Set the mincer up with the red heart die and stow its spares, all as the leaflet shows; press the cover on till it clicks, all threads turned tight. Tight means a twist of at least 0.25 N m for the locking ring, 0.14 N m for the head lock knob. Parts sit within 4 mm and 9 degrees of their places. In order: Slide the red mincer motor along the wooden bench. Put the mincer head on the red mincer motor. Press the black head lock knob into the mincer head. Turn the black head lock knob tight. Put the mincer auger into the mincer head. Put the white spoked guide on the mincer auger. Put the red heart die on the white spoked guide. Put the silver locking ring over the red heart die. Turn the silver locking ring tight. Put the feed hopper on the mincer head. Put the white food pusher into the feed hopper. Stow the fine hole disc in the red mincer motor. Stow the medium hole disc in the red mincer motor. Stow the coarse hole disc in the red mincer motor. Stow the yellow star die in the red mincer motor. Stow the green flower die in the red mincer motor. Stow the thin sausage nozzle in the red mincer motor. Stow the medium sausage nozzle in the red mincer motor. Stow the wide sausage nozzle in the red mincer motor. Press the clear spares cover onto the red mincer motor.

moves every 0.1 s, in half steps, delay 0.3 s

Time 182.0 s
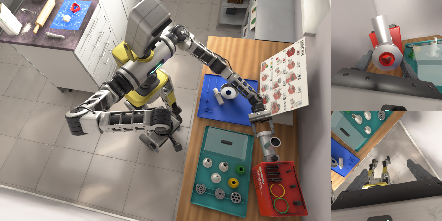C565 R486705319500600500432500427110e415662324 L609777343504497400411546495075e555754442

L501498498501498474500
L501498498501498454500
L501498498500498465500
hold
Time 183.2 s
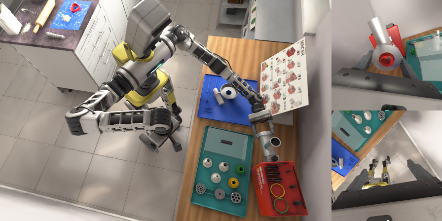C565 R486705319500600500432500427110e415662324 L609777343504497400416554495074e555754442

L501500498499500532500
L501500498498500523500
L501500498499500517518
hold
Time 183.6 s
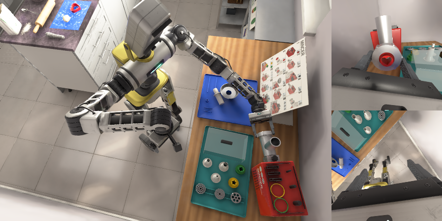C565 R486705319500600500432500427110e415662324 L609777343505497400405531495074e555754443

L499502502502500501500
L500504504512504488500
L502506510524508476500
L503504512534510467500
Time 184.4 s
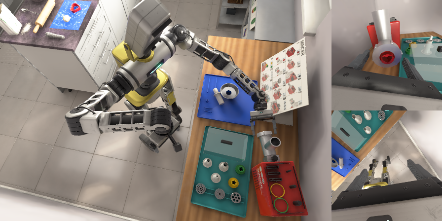C565 R486705319500600500432500427110e415662324 L609778344500516401408539506091e559750447

L508496501502500495493
L504496500
L502498501499500497494
L500498500500500496500
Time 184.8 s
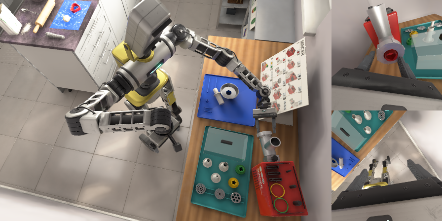C565 R486705318500600500432500427110e415662324 L612777346499528404414548515058e563745449

hold
L500498500502500496500
L500498500500500496493
L500498500499500493500
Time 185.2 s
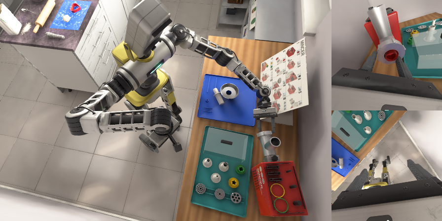C565 R486705319500600500432500427110e415662324 L612777346500528404415550515054e563744449

L498496499500500489500
L498494499501500483500e505494513
L496494498502500477504
L496494500502502477500
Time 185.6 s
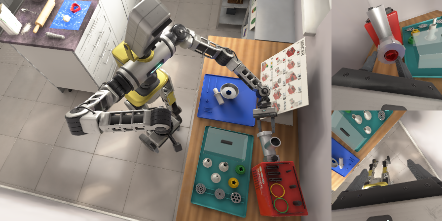C565 R486705319500600500432500427110e415662324 L612777346501528404417553515053e563745450

L496496500500502480500
L496498500500502489500
hold
hold
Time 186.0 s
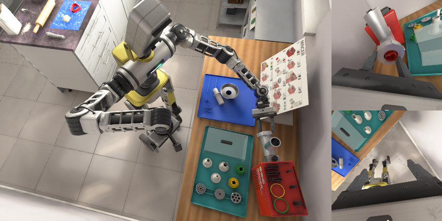C565 R486705319500600500432500427110e415662324 L612775346506528404425565514053e564744453

L496498498501502487500
L494496499502502481500
L496496500502502486500
L496500498
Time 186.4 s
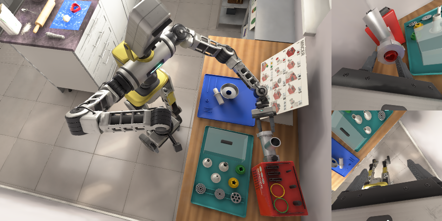C565 R486705319500600500432500427110e415662324 L612775346507528404427567514053e564744454

hold
hold
L496498498501502487500
L494498499503502479500
L494498499501502483500
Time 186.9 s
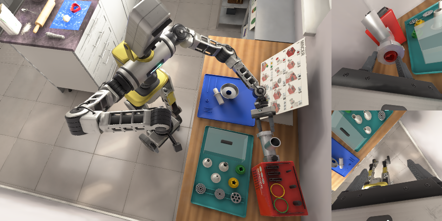C565 R486705319500600500432500427110e415662324 L611775346510528404432572514053e564745456

hold
hold
L496500498502502496539
hold
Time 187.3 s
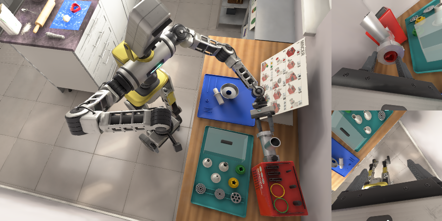C565 R486705319500600500432500427110e415662324 L611774346512527405438577514053e564745457

hold
hold
hold
L496508500499500502500
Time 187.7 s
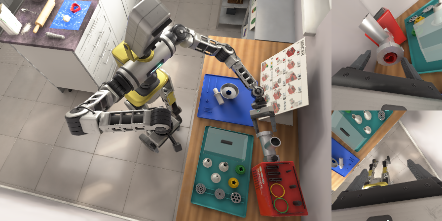C565 R486705318500600500432500427110e415662324 L610774346512527405439578515092e564745457

L490516498494500508500
L490514493488500523500
L495504491479500537500
L500500491475500546500
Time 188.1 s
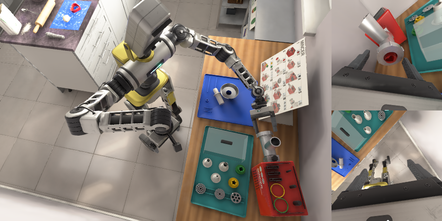C565 R486705319500600500432500427110e415662324 L610775346512527405439578515092e564745457

L500500491472500549500
L500500491473498547500
L499502493476498544500
L501500494480500535500
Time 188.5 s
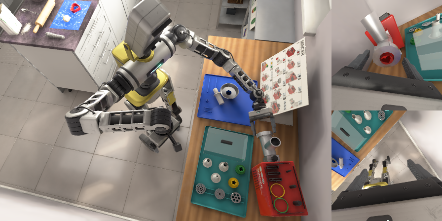C565 R486705319500600500432500427110e415662324 L609777344506516402422562505092e560751452

L502500496487500525460
L501498498492500512460
L501498498498498504460
L500500500500498500490
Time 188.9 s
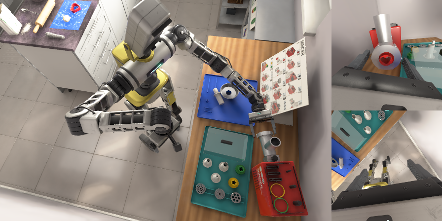C565 R486705319500600500432500427110e415662324 L609777343504500400406534496092e556754444

L501500498500500500490
L503500499500500500490
hold
hold
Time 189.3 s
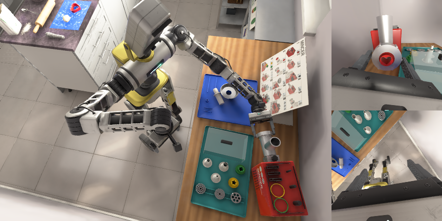C565 R486705319500600500432500427110e415662324 L609777343505497400405529495081e555754443

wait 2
L501500498501498487500
L501500498500498476500
L501500498501498478500
hold
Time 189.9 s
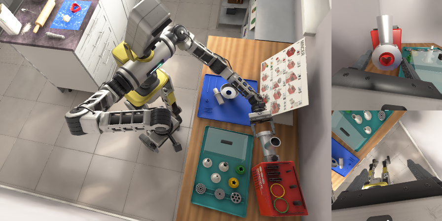C565 R486705319500600500432500427110e415662324 L609777343504497400404529495081e555754442

hold
L502496496499500497500
L502494496500500500500
L502492496
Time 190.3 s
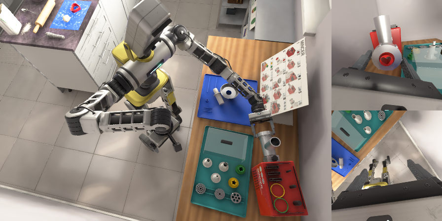C565 R486705319500600500432500427110e415662324 L609777343504497400408538495081e555754442

hold
L502494496
hold
hold
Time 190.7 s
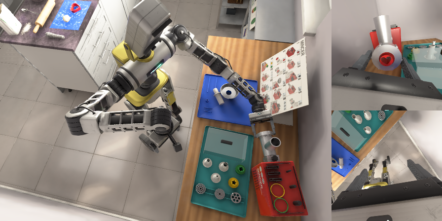C565 R486705319500600500432500427110e415662324 L609776343504498400408538496081e556754442

L502494496498498499510
L502494496498498499508
hold
hold
